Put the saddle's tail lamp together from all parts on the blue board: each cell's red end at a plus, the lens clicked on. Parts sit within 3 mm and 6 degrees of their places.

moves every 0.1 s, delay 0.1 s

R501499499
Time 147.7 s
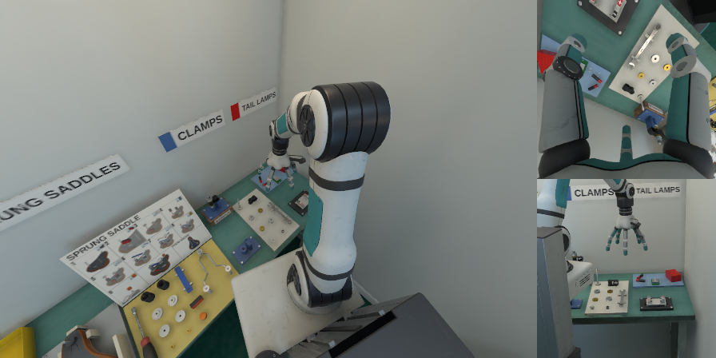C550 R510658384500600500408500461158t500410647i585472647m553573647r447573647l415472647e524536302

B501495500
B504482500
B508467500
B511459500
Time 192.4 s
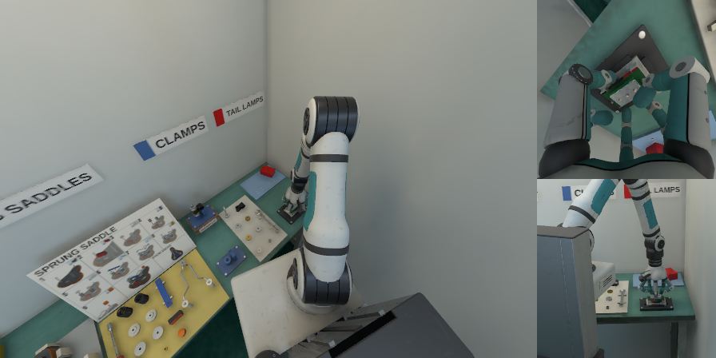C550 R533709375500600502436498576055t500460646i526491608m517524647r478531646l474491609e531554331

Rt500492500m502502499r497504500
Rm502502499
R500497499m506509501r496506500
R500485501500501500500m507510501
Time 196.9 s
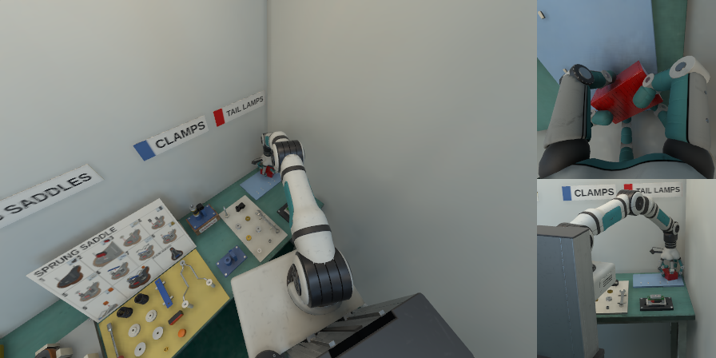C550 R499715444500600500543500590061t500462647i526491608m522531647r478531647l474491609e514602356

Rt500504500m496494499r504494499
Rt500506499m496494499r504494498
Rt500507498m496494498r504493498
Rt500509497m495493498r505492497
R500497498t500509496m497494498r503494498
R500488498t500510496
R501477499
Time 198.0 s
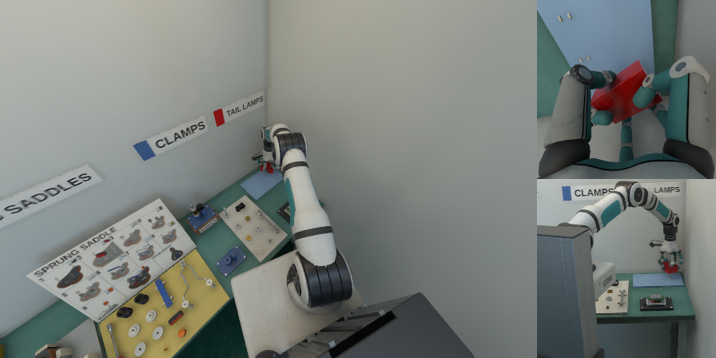C550 R501699439500600500531500595058t500463646i526491608m522530647r478530647l474491609e516585351

R524491452500477500500
R527496447500473499500
R528499445499471499500
R527499445499470500500
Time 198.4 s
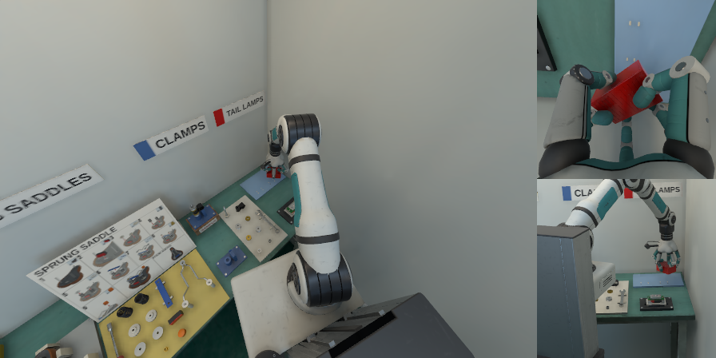C550 R510697420500600501498499600058t500463646i526491608m522530647r478530647l474491609e521566341

R528500445499470500500
R527499444499471499500
R527499446499473499500
R525499449500475500500
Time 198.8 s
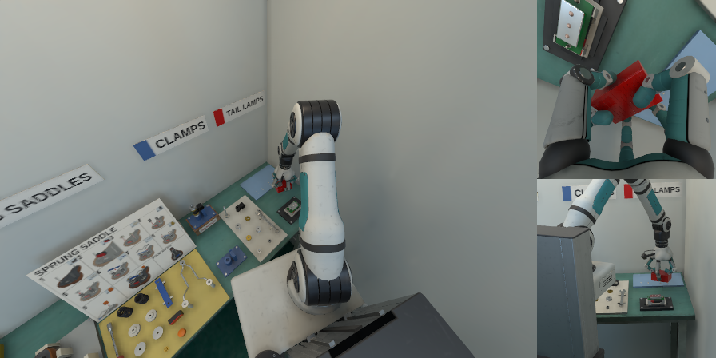C550 R523697393500600500451500587058t500463646i526491608m522530647r478530647l474491609e526554330

R523502454500480500500
R519505461499485499500
R513510474499490499500
R507515487499495500500
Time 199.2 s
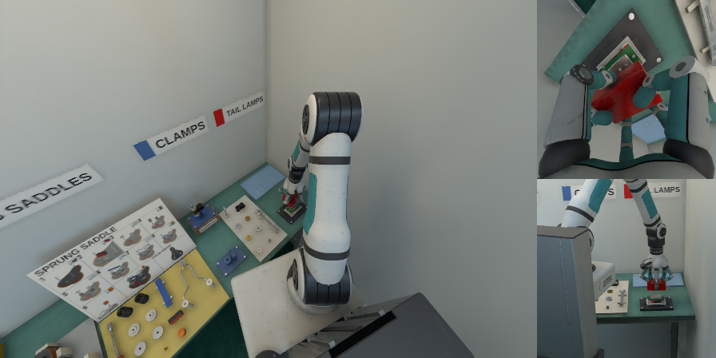C550 R531700377500600501432500573058t500463646i526491608m522530647r478530647l474491609e530549325

R503512494499498500500
R501505499
hold
hold
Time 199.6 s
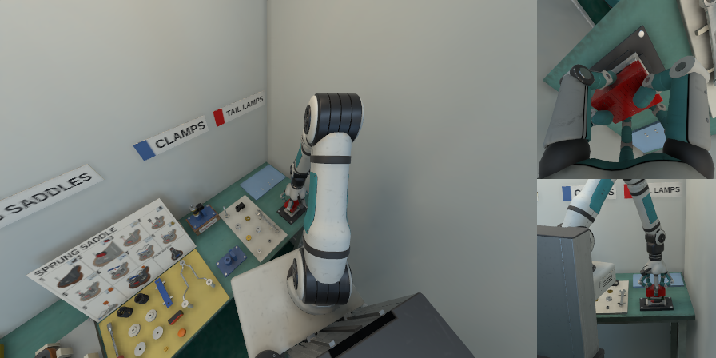C550 R532703376500600500430500572058t500463646i526491608m522530647r478530647l474491609e531551327

R502504497504500504500
R504509495507501508500
R507510495508501507500
R505507497506500504500
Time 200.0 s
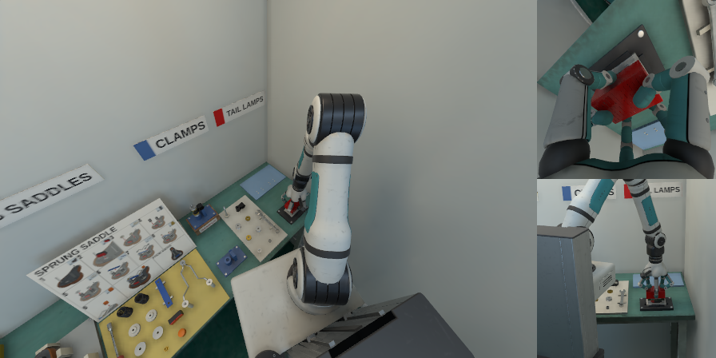C550 R532706375493600506431491572058t500463646i526491608m522530647r478530647l474491609e534551328

R502505499503500502500
R499502501
R497501502
R497502501497500498500
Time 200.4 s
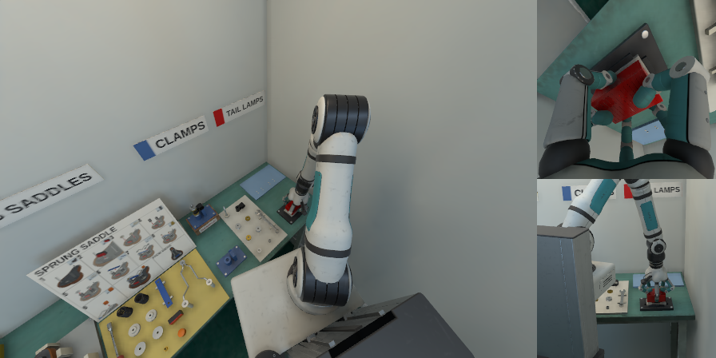C550 R533708375490599510432486572058t500463646i526491608m522530647r478530647l474491609e535552329

R499503500495500496500
R499503500494500494500
R500503500494500494500
R500502500
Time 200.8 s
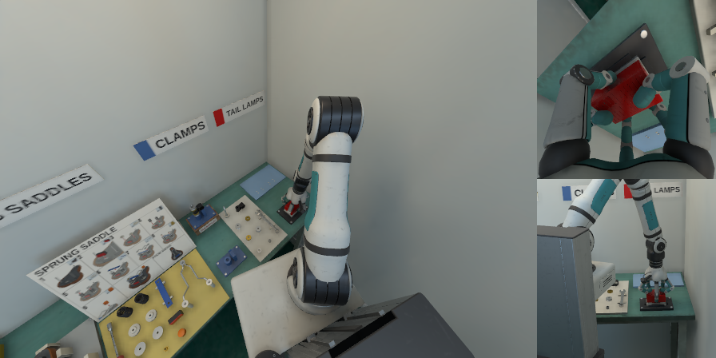C550 R532710376498600502431497572058t500463646i526491608m522530647r478530647l474491609e532555331

hold
R501499499
hold
hold
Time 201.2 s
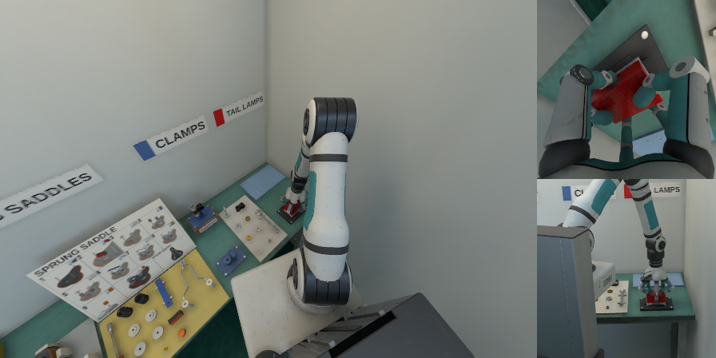C550 R532710376499600501431498572058t500463646i526491608m522530647r478530647l474491609e531555332

R500502499
R500505499
R501506499
R501506499
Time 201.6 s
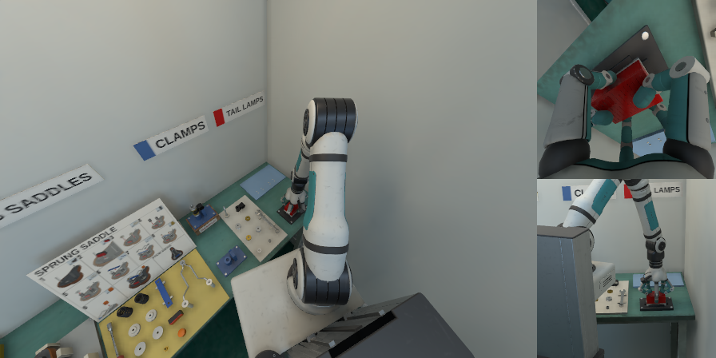C550 R532712376499600501431498572058t500463646i526491608m521530647r478530647l474491609e532556333

R500507499
R500509499
R501511499m498495499r502495499
R501513499
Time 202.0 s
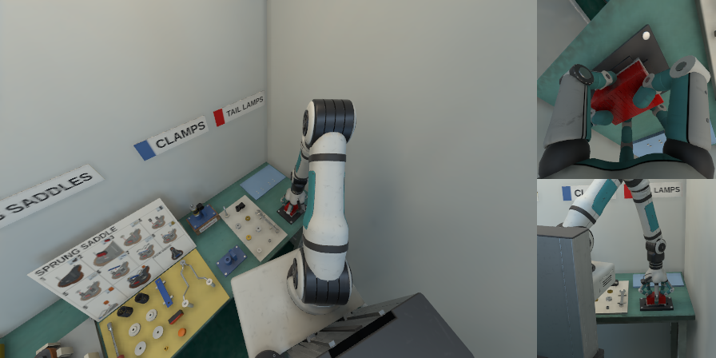C550 R532713376498600501431498572058t500464646i526491607m521531647r479531647l474491609e532557335

R500513499t500508498
hold
R500508499
R500504499
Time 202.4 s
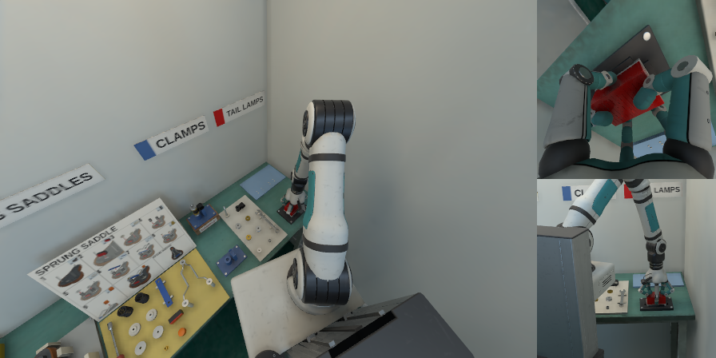C550 R532713376498600500431499572058t500464646i526491606m521531647r479531647l474491608e532558335

R500501499
R500498499i500500501
R500498499
R500498499
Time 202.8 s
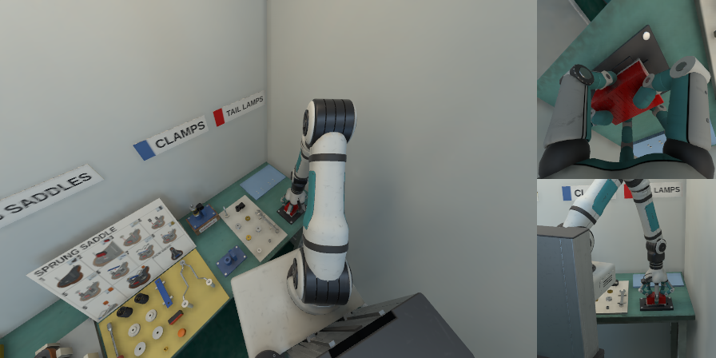C550 R532712376499600501431499572058t500464646i526491607m521531647r479531647l474491608e532557333

hold
Rm498494499
hold
hold
R501500499
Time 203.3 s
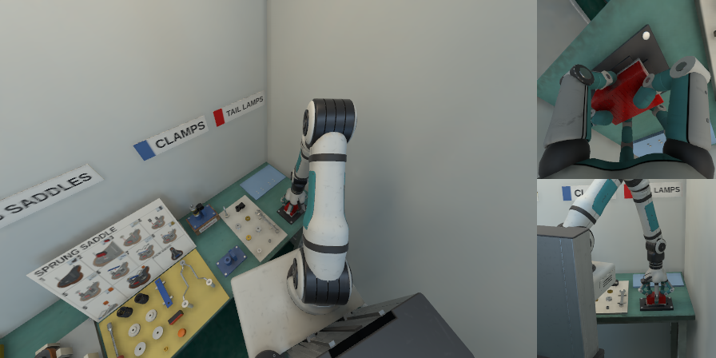C550 R532712376499600501431498572058t500464646i526491607m521531648r479531647l474491608e532557333

R501501499
R500501499
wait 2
Rt500493500m503504500r497504500
Rm503504501r497504501
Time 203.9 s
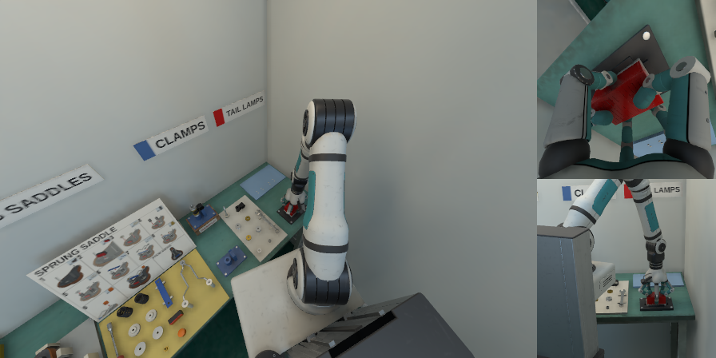C550 R532713376498600501431498572058t500464646i526491607m521531648r479532647l474491608e532557334

Rt500492501m504505501r496505501
Rt500492501m504505501r497505501
Rt500492500m503504500r497504500
Rt500493500m502503500r498503500
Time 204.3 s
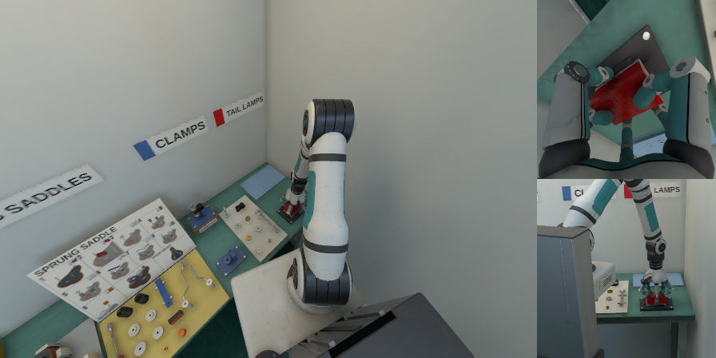C550 R532713376498600501431498572076t500452647i526491607m525538649r475538648l474491608e532557334

Rt500493499m502503500r498503499
Rm502503500r497503500
Rm502503500r497504500
Rm502503499r497504500
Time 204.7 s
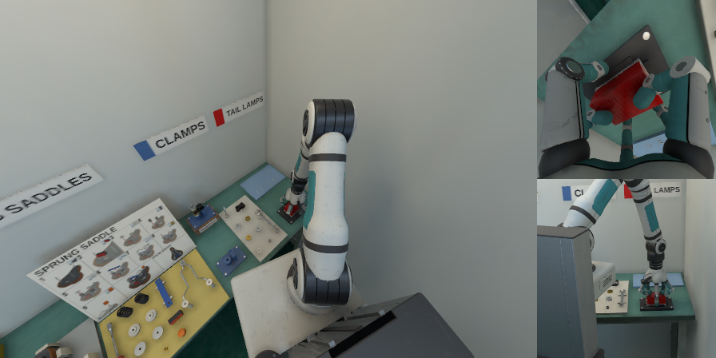C550 R532713376498600501431498572085t500446646i526491607m527540649r472541648l474491608e532557334

Rm502503499r498504499
Rm502503499
R501498499
R501489499
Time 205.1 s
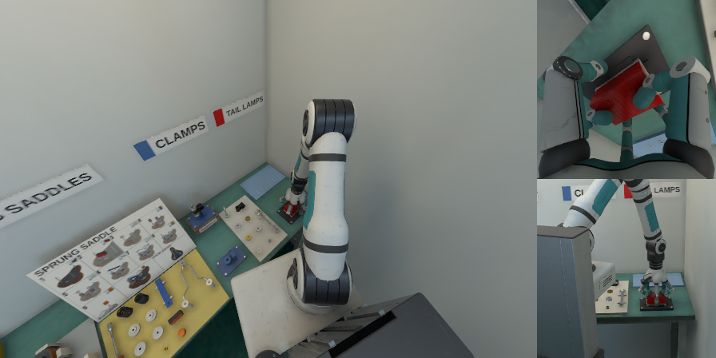C550 R532713376498600501431498572091t500445646i526491607m530544648r470545647l474491608e532557333

R500476500m501501500r499500500
R500464500t500500501m502501500
R500457499m502500499r498500500
R501456499
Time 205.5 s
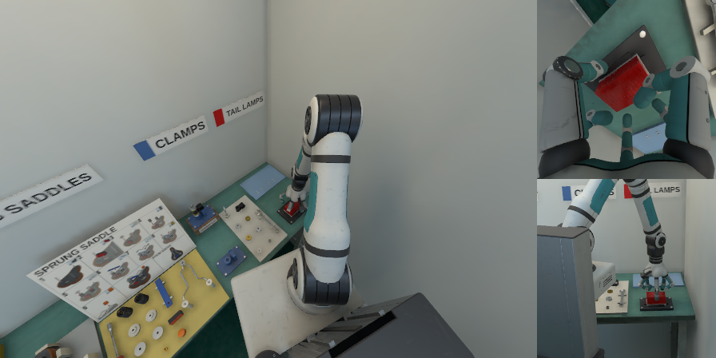C550 R532701376499600501431498572093t500445646i526491607m531545648r469545647l474491608e531548323

R501459499
R501467500
R500475500
R500486499
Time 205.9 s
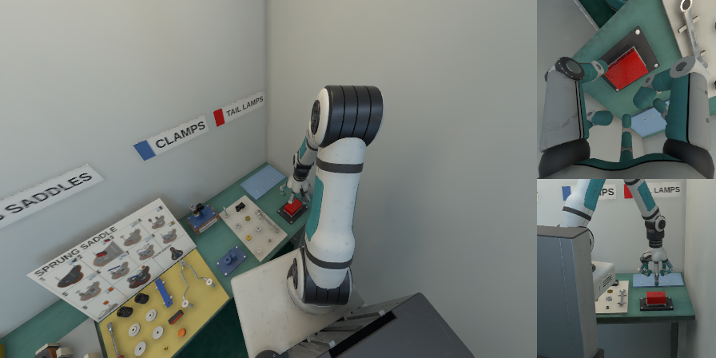C550 R532685376499600501431498572093t500445647i526491607m532544647r468545647l474491608e531541312

hold
hold
hold
hold
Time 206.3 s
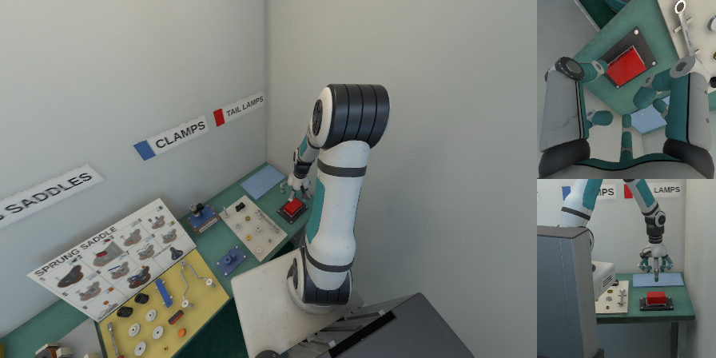C550 R532683376499600501431498572093t500445647i526491607m532544647r468545647l474491608e531541312

hold
hold
hold
hold
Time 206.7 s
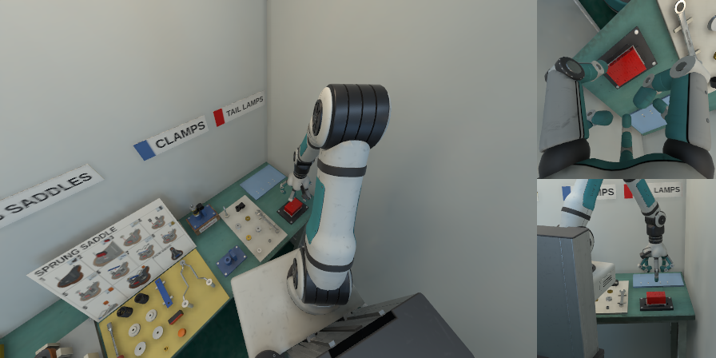C550 R532683376499600501431498572093t500445647i526491607m532544647r468545647l474491608e531541312

hold
hold
hold
hold
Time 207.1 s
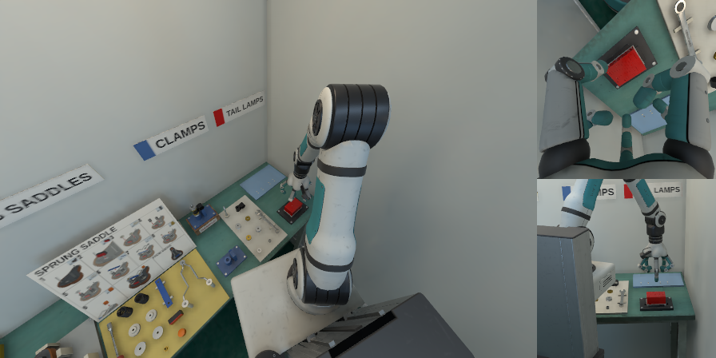C550 R532683376499600501431498572093t500445647i526491607m532544647r468545647l474491608e531541312

done
